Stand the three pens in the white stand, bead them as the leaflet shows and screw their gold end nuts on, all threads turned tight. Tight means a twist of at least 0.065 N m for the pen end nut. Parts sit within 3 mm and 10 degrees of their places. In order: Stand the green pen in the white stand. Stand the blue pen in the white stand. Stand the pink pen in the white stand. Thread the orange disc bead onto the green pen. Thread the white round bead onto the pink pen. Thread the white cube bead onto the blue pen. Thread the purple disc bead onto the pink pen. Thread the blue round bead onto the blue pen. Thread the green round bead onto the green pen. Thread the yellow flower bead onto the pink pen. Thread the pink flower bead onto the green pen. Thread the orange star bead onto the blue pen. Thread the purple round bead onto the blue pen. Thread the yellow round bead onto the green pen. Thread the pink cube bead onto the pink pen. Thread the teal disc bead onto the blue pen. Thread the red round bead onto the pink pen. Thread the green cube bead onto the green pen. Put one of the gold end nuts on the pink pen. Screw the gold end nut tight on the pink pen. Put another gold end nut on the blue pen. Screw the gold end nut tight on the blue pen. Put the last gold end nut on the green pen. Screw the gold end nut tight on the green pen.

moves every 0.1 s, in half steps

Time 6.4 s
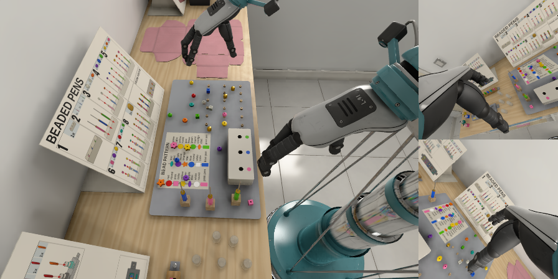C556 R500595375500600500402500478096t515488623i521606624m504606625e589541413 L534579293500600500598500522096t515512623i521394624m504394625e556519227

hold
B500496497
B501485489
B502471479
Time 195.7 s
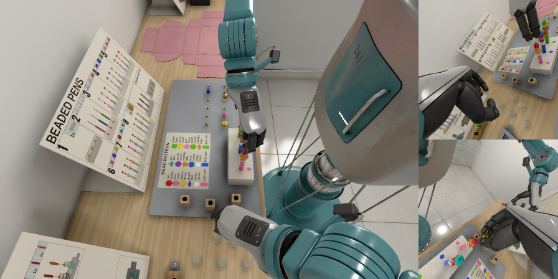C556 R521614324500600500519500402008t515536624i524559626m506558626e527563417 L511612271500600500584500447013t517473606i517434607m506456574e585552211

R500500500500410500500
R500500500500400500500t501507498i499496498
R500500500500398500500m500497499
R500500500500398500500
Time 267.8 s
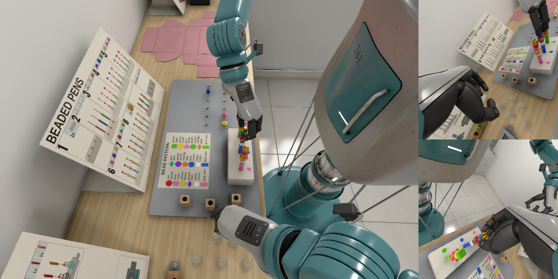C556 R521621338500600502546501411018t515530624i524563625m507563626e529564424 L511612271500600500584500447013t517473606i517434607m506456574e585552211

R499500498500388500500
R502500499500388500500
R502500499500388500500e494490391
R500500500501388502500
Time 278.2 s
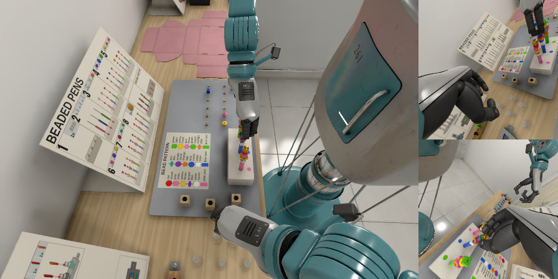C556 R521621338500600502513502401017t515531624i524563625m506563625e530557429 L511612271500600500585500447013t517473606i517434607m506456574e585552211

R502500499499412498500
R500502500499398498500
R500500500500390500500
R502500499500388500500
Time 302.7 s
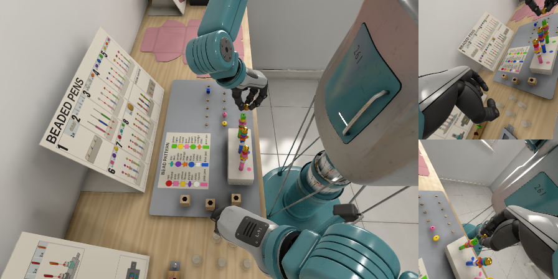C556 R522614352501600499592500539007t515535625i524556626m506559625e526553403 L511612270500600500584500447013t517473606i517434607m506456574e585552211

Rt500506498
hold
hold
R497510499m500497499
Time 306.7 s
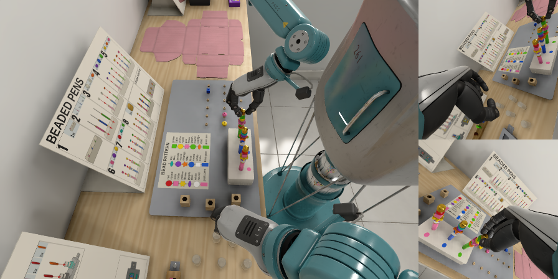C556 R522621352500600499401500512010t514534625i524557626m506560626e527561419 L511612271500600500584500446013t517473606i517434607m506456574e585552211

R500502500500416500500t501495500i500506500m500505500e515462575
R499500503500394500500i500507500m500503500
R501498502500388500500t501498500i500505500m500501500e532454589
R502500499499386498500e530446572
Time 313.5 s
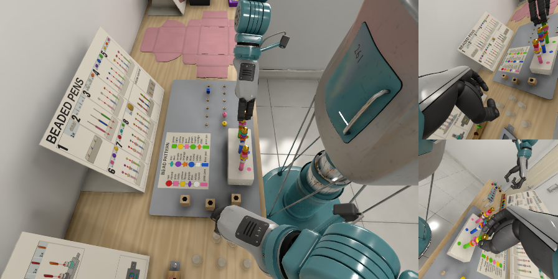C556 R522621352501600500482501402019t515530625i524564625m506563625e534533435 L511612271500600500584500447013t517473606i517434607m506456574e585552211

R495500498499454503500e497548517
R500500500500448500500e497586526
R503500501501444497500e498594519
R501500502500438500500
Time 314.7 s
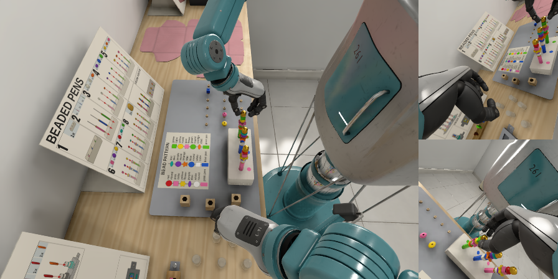C556 R522621352501600499598499519019t515530625i524564625m506563625e526557408 L511612271500600500584500447013t517473606i517434607m506456574e585552211

R498500501504432503500t500506500i500496500m500495500
Rt500506500i500496500m500495500
R496502502501494502500t500506500i500496500m500495500
Rt500501499i500496500m500500499
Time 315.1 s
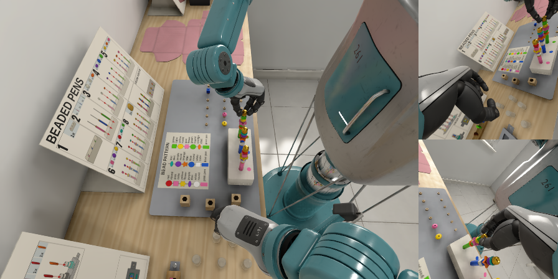C556 R522621352501600500592499539009t515535625i524559625m506559626e526556401 L511612271500600500584500446013t517473606i517434607m506456574e585552211

R500500500501500502500t500500499i500495500m500500499
Rt500503499i500499500m500499499
Rt500508498m500496499
Rt501512497i499499499m500495499
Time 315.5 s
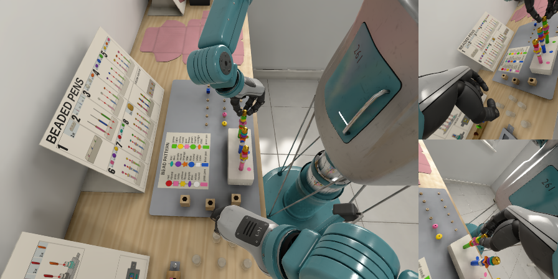C556 R522621352500600500592500539008t515536624i524558626m506559625e526555401 L511612271500600500584500447013t517473606i517434607m506456574e585552211

Rt501509498
Ri499496498m500495498
R500500500500508500500t500508498m500494498
R500500500500546500500e498498528
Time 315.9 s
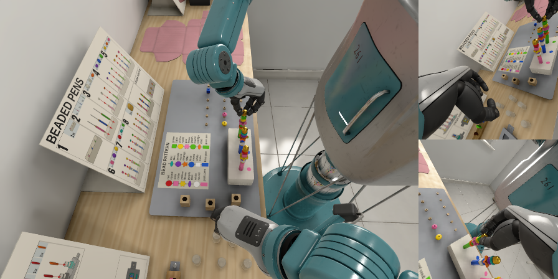C556 R522621352500600501594500533008t515536625i523558625m507559626e526556401 L511612271500600500584500447013t517473606i517434607m506456574e585552211

R500502500500586500500t500509497
R498500501500606500500t501510497e505502589
R500500500500612500500t501511496m499494497
R500500500500612500500t501512496i499496499e517494601
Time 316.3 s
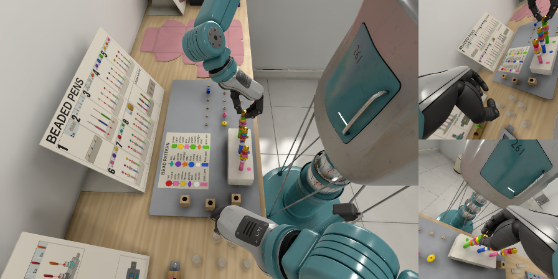C556 R522621352500600501591501459007t515537624i524558625m506559626e526556417 L511612271500600501584500446013t517473606i517434607m506456574e585552211

R500500500498612501500
R501500502498612501500t501511497e528474591
R501500502497608499500
R500500500497590499500e521448550
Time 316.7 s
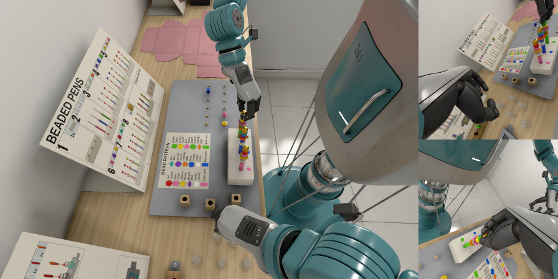C556 R522621352500600501535501406007t516537625i523558625m506559625e532551435 L511612271500600500584500447013t517473606i517434607m506456574e585552211

R499500498497568499500e511438517
R499500498498558501500
R500500500498554501500
R503500501499550498500e503440479
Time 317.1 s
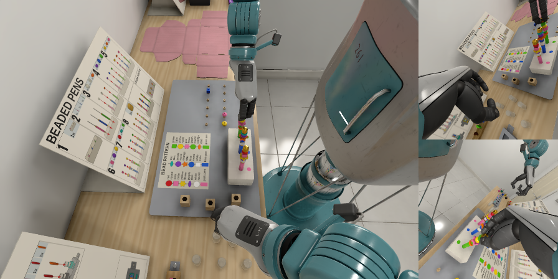C556 R522621352500600500493500400007t516537625i523558625m506559625e533536436 L511612271500600500584500447013t517473606i517434607m506456574e585552211

R503500501501544497500e503484501
R503500501499542498500
R500500500498542501500
R498500501500544500500
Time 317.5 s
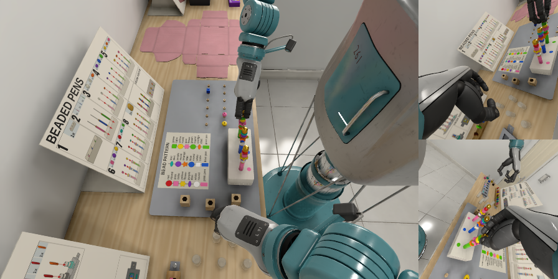C556 R522621352501600500463500407007t516537625i523558625m506559625e534539439 L511612271500600500584500446013t517473606i517434607m506456574e585552211

R497500499502562499500e499558512
R497500499501590502500
R499500498499608503500e479566459
R499500498498612501500t500511496
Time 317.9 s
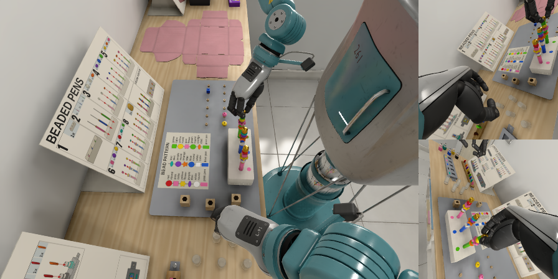C556 R522621352501600499414500449007t516537625i523558625m506559625e532552437 L511612271500600500584500447013t517473606i517434607m506456574e585552211

R499500498500612500500e468542406
R500500500501610502500t500510497m500494498
R502500499503578501500t500504499i500498499m500497499
R502500499503536501500t500499500i500501500m500500499
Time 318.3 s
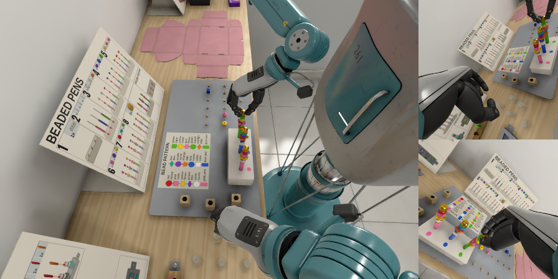C556 R522621352500600499401500511008t515536625i524558625m506559626e528561420 L511612270500600500585500447013t517473606i517434607m506456574e585552211

Rm500501500
Rt500499500i500502500m500502500
R500500500502466499500t500498500i500503500m500502500
R500500500500422500500t501496500i500504500m500504500e513462570
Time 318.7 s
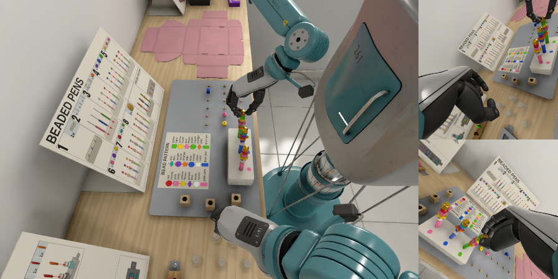C556 R522621352500600500400500496013t515534625i524561625m506562626e528560420 L511612270500600501584500446013t517473606i517434607m506456574e585552211

R501500502500396500500
R501500502500388500500t500496500i500501500m500501500e530450590
R500500500499388498500t500498500
R503500501499388498500
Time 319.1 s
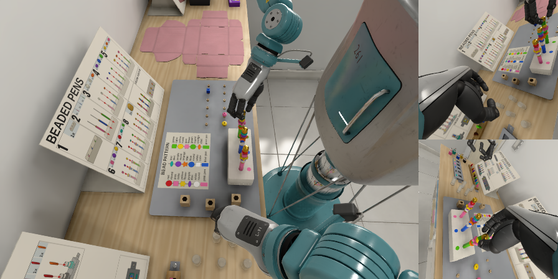C556 R522621352500600501426501433018t516530625i524563625m506564626e533550438 L511612271500600501584500446013t517473606i517434607m506456574e585552211

R500498500497408499500e513434516
R497496499497436499500
R499498498497454499500t499500500
R500500500499458498500
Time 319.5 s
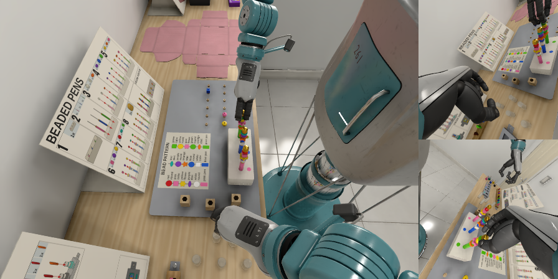C556 R522621352501600500474500404018t515530625i524563625m506563625e534537438 L511612271500600500585500447013t517473606i517434607m506456574e585552211

R498500501500460500500e496452466
R496498500501460502500e496506496
R499500498500454500500
R502500499499446498500e498594532
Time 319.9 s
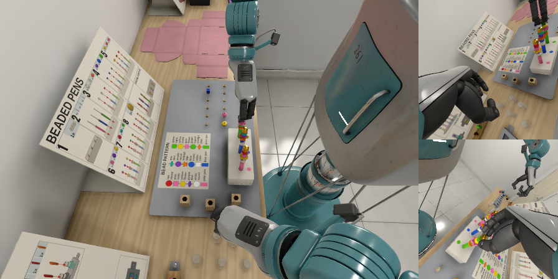C556 R522621352500600501505501400018t515530625i524563625m506563625e533537436 L511612271500600500584500447013t517473606i517434607m506456574e585552211

R503502501499442498500e498600519
R499500503500434500500
R500498500501414502500
R502500499500396500500
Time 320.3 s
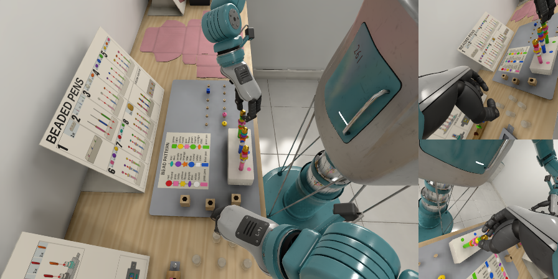C556 R522621352500600501557500418018t515530625i524563625m506563625e532554435 L511612271500600500585500447013t517473606i517434607m506456574e585552211

R499502498500388500500
R499502498500388500500e476514403
R502500499501388502500
R500500500501388502500e486492397
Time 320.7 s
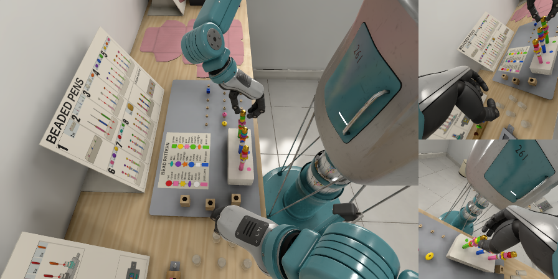C556 R522621352501600499599499486018t515530625i524563625m506563625e527558416 L511612271500600500584500447013t517473606i517434607m506456574e585552211

R500502500503388501500e493480401
R498500501504406503500t500506500i500497501m500495500
R498500501502448504500t500507500i500496501
R498502501502482504500i500495500m500494500
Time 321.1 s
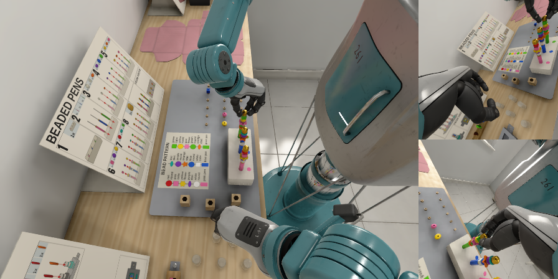C556 R522621352501600500593500537012t515534625i524561626m506560626e526556401 L511612270500600500584500447013t517473606i517434607m506456574e585552211

Rt500506499i500493499m500494499
Rt500503499i500497499m500499499
Rt501507498i499497499m500499499
Rt501512496i499496498m500497498
